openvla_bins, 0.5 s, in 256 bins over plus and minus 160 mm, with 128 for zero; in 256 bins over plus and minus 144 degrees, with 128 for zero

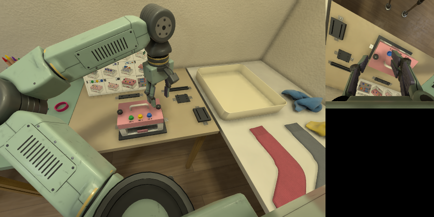R -13 -45 489, 0 65 76, -80 46 -39, 60. Base. Camera 546, 0 -66 -75

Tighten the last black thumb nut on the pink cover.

129 135 127 128 128 128 128 128 128 128
